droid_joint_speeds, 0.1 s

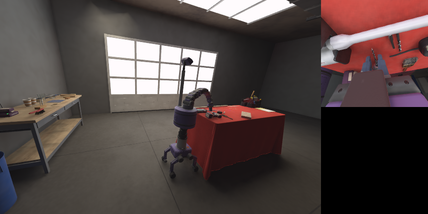R joints -17 25 -5 10 -20 28 -50, 631 130 46, -8 -47 -88, 99 -17 0, 21. Torso joints 172. Base. Camera -897 -1332 624, 33 90 -28, 94 -33 5

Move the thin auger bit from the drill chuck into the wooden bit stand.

[0.03, 0.01, -0.01, 0.05, -0.04, -0.07, 0.04, 0.78, 0.000, 0.000, 0.000, 0.00]
